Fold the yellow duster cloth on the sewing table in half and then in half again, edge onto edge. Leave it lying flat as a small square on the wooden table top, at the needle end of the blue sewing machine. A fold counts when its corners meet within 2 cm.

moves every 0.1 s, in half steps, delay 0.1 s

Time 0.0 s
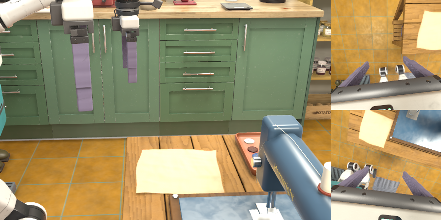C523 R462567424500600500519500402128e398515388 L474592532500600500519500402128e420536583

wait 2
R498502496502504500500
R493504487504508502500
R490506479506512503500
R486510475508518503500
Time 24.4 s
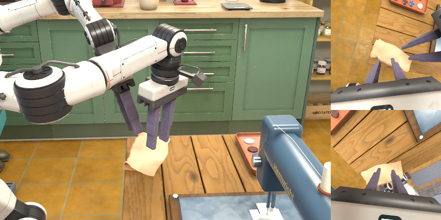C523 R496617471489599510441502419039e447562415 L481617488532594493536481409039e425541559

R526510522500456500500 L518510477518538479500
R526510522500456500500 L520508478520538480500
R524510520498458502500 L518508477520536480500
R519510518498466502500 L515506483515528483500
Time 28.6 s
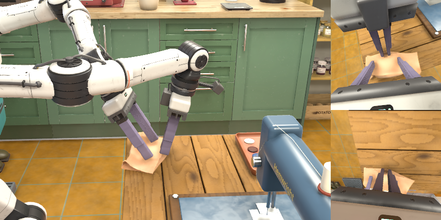C523 R499630483475597502493500400014e452566442 L491628485553584493488500401085e426545553

L496510504
hold
hold
hold
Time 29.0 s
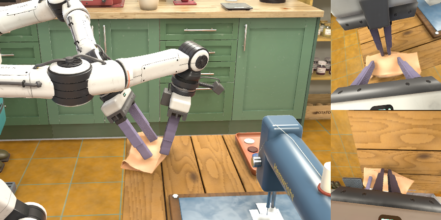C523 R499630483475597502493500400014e452566442 L491628485554584493488500401085e426545554

hold
L496510504
L492510503500502504500
L492510503500504504500
L492510503500504502500
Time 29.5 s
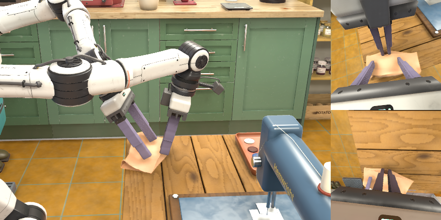C523 R499630483475597502493500400014e452566442 L490628486553584493487500401085e426544554

R500504500
L494512501
hold
hold
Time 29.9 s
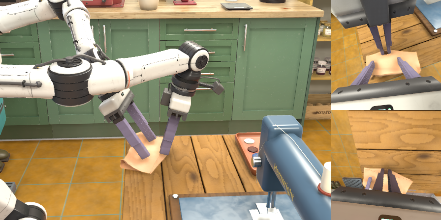C523 R499630483475597502493500400014e452566442 L489628486554584492485500401085e426544556

hold
R500500500 L496502502500502504490
R500496500500500500505 L496492500500502504490
R500488500 L498476500500500502490
R498482498500502500515 L498466498500500502500
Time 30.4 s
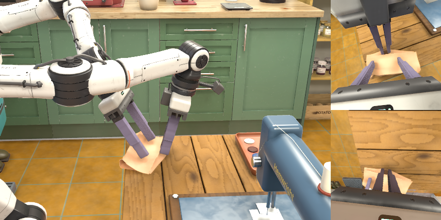C523 R499629483475597502493500400014e452566442 L489627486552585491484500401085e426544556

R495486494500506498500 L490474495502504502500
R493492489500512496511 L483486490502506504465
R491496487500514496500 L479494486502506504500
R491496487500514496500 L479496488500506504500
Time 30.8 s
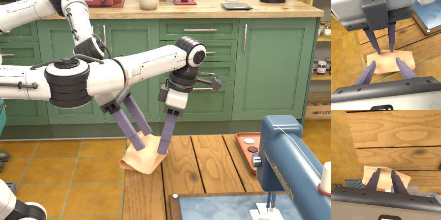C523 R498626481477597503487500401040e452565437 L486622484550586491482500402075e425541557

R491498489500512498500 L481498490500506504500
R493500491500510498500 L487498493
R496500496 L492500495502502502500
hold
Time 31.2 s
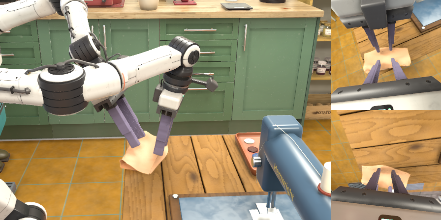C523 R496626479480598505479500402040e451566429 L482622482548587489478500402040e425541557

hold
hold
R498504500 L500506500
R498506500498500500500 L500512498498500498500e500500498
R496510498498502500500 L498518496e500502496
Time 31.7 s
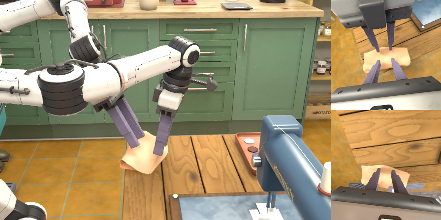C523 R496626479480598505479501402040e451566429 L482622482547587490478500402040e425541557

R494512497 L496522496498502498500e500502496
R496512496500502502500 L498522498e502508496
R498512498 L500518500
R498510500 L500514500
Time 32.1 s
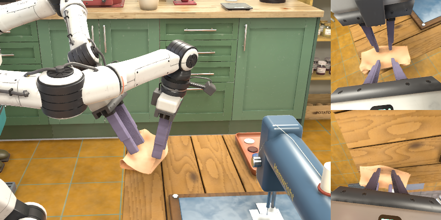C523 R495628478479598504478500403040e451567428 L482627482548587488477499403040e425542556

R498508500 L500510498
R500504500
hold
hold
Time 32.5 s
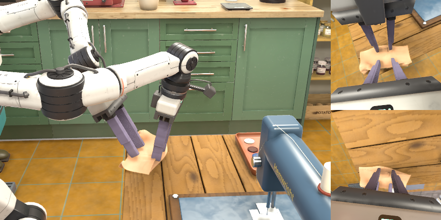C523 R495630479479598504477500403040e451567428 L482628481549587488477499403040e426543556

hold
L498504502
hold
L496504502500502500500
L494506501502504500500
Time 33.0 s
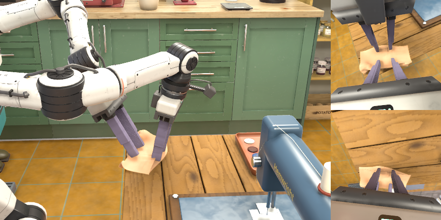C523 R495630479479598504478500403040e451567428 L482628482549586488477499403040e426543556

L494506501
L492506501500504502500
R500502500 L494508503
L496508504
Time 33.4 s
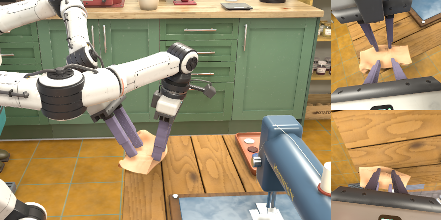C523 R495630479479598504478500403040e451567428 L481628482549586486475499403040e426543557

hold
hold
R500498500
R500496500
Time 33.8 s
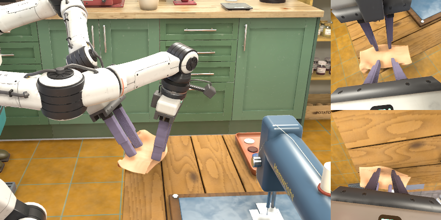C523 R495630479479598504477500403040e451567428 L481628482549586486474499403040e426543558

R498494502500502500500
R496496502500504500500
R496500502500504500500 L498508502
R496504500500504500500
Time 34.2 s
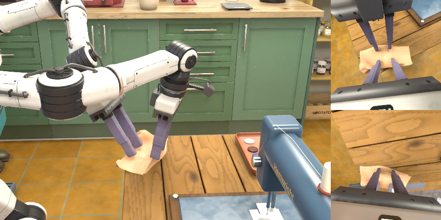C523 R494629479479598505476499403040e451567428 L481628482549586486474499403040e426542557

R498506500
R500508500500502500500
hold
hold
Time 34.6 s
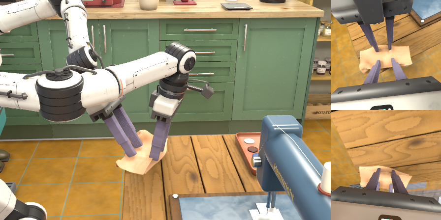C523 R494630479480598505474499403040e451568427 L481628482549586486474499403040e426542557

R500504500500500500495 L498508502502500502495
R500504502 L498508504
R500506504500500500490 L500510504500500502490
R501506506 L501510506
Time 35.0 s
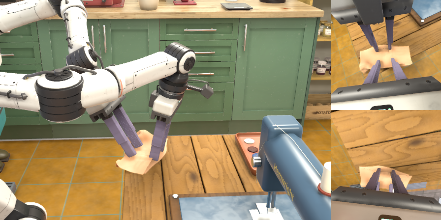C523 R494630479480598505474500404040e451568427 L481628482549586486474499403031e426543558

R501506506500500500490 L501508508502500500494
R502506504500500500495 L501510508
R502508504500500500490 L501510506500500502495
R502506504 L501510508
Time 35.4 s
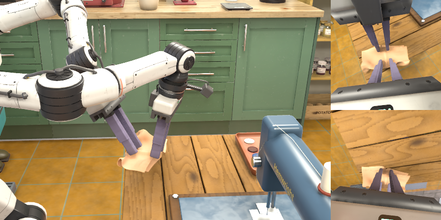C523 R494630480480598505474500404020e451568427 L481628483549586486474500404020e426542558

R502506504500500502495 L501510508502500502495
hold
R500508498500498500492 L500510500502500502492
R500508496500498500492 L498510498500500502492
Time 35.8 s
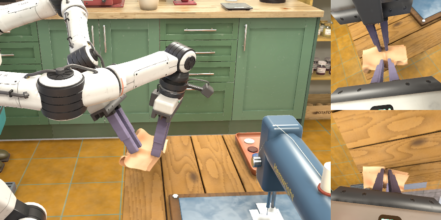C523 R494630481480598505474500404008e451568428 L481628483549586486473499404006e426543559

R501506494 L498510498500500502495
R501508494500502500495 L498510496
R501508492 L497510494
L497510494
